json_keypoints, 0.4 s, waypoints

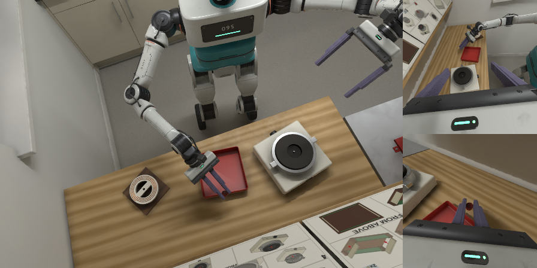R 725 -137 105, 68 46 -57, 55 -83 0, 21. L 488 265 407, 26 -74 -61, -95 -32 -2, 128. Base. Camera 899 -142 1181, -37 -3 -93, 17 98 -10
{"right": {"points": [642.9, -191.1, 173.8, 713.7, -119.5, 105.4, 736.2, -153.5, 105.3]}, "left": {"points": [456.0, 354.8, 480.9, 417.7, 241.6, 406.2, 557.8, 289.2, 408.6]}, "base": [0.0, 0.0, 0.000]}

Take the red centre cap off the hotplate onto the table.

{"right": {"points": [673.1, -285.3, 129.4, 760.7, -239.7, 60.5, 768.2, -258.6, 60.5]}, "left": {"points": [456.0, 354.9, 481.0, 417.6, 241.7, 406.2, 557.7, 289.4, 408.6]}}
